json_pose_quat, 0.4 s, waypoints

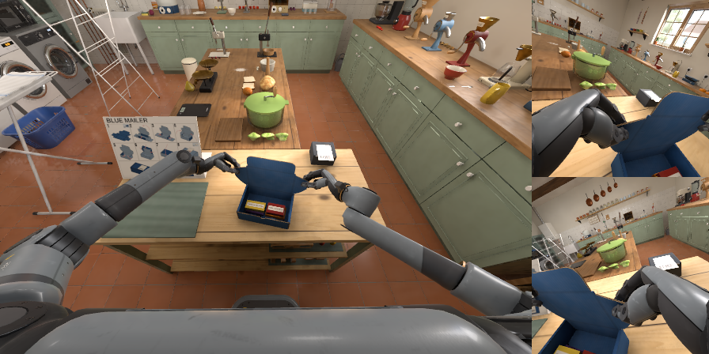R 538 -158 944, 20 80 -57, 97 -24 0, 0, tips 17 39 124, 24 54 124, 6 54 125, -13 42 57. L 605 114 945, -19 -81 -56, -97 23 0, 0, tips 17 -39 124, 24 -54 125, 6 -54 125, -13 -42 57. Head -1 52. Camera 126 -1 1502, 62 -1 -78, -1 -100 0
{"right": {"position": [0.538, -0.158, 0.944], "rotation": [0.285, -0.697, -0.546, -0.367], "gripper": 0.000, "thumb": [0.017, 0.039, 0.124], "index": [0.024, 0.054, 0.124], "middle": [0.006, 0.054, 0.125], "ring": [-0.013, 0.042, 0.057]}, "left": {"position": [0.605, 0.114, 0.945], "rotation": [0.368, 0.549, -0.691, 0.293], "gripper": 0.000, "thumb": [0.017, -0.039, 0.124], "index": [0.024, -0.054, 0.125], "middle": [0.006, -0.054, 0.125], "ring": [-0.013, -0.042, 0.057]}, "head": [-0.009, 0.901]}

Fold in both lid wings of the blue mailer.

{"right": {"position": [0.534, -0.156, 0.944], "rotation": [0.253, -0.740, -0.486, -0.389], "thumb": [0.018, 0.050, 0.120], "index": [0.024, 0.051, 0.123], "middle": [0.006, 0.046, 0.122], "ring": [-0.013, 0.041, 0.057]}, "left": {"position": [0.602, 0.116, 0.945], "rotation": [0.341, 0.608, -0.641, 0.321], "thumb": [0.019, -0.052, 0.120], "index": [0.023, -0.046, 0.122], "middle": [0.006, -0.050, 0.122], "ring": [-0.013, -0.041, 0.058]}}
